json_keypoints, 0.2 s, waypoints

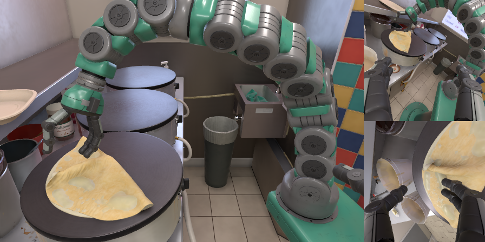R 722 -249 1151, 43 29 -85, -71 -48 -52, 69, tips 0 -44 145, 12 43 147, -12 43 146. L 408 112 1255, 22 -92 -32, -87 -34 37, 126, tips 0 75 145, 12 -74 147, -12 -74 147. Camera 573 250 1466, -20 -86 -47, -97 23 0
{"right": {"points": [670.5, -284.4, 1253.8, 753.9, -227.9, 1174.7, 690.5, -270.5, 1128.1], "thumb": [0.0, -43.7, 145.3], "index": [11.5, 42.6, 147.0], "middle": [-11.5, 43.1, 146.5]}, "left": {"points": [381.8, 222.7, 1294.1, 344.9, 87.7, 1282.2, 471.4, 136.9, 1228.1], "thumb": [0.0, 75.2, 145.4], "index": [11.5, -74.1, 146.5], "middle": [-11.5, -74.1, 146.5]}}

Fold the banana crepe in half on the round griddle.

{"right": {"points": [633.2, -311.3, 1281.4, 715.9, -249.0, 1206.1, 656.4, -294.0, 1156.7], "thumb": [0.0, -43.4, 145.2], "index": [11.5, 42.2, 147.0], "middle": [-11.5, 43.5, 146.7]}, "left": {"points": [381.9, 222.9, 1294.1, 345.1, 87.8, 1282.1, 471.6, 137.2, 1228.1]}}
